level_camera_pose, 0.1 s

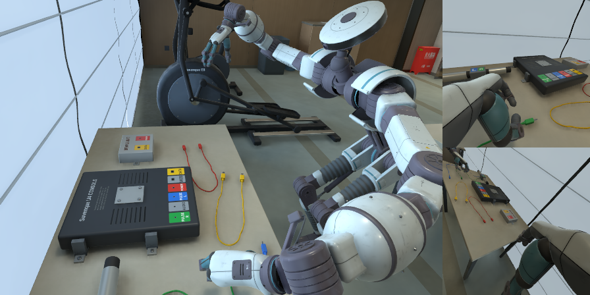R 2 345 1528, 0 100 0, -73 0 -68, 119, tips 21 -14 152, 30 130 154, 6 130 154. L 44 574 472, -2 82 58, 100 0 4, 10, tips 24 -37 133, 26 -79 136, 8 -54 93. Base. Camera 635, 2 48 88, 100 -5 0
R501586632500600500427500432119t500500500i500500500m500500500 L511644368498582558600500504010t500500500i500500500m500500500 B500500500

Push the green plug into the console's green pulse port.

L511644369
